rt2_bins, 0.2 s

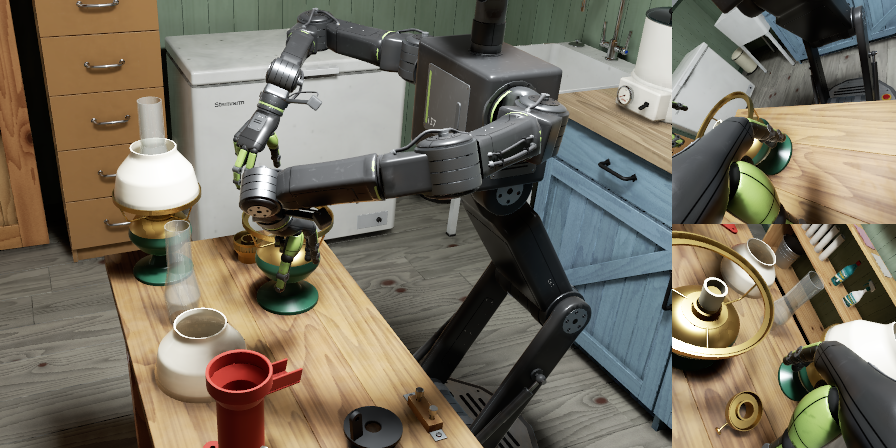R 429 -216 226, -5 -11 -99, 84 53 -11, 96, tips 15 -12 123, 23 105 124, 6 106 125, -10 40 66, -21 39 60. L 481 173 214, 3 -1 -100, 75 66 2, 96, tips 15 12 123, 24 -104 125, 7 -106 126, -10 -40 66, -21 -39 60. Base. Camera 879 1259 939, -35 -81 -48, -92 38 4

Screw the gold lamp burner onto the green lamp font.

0 140 121 88 140 123 119 0 128 128 128 128 128 128 128 128 128 128 128 128 128 128 128 128 143 118 129 133 127 0 128 128 128 128 128 128 128 128 128 128 128 128 128 128 128 128 128 128
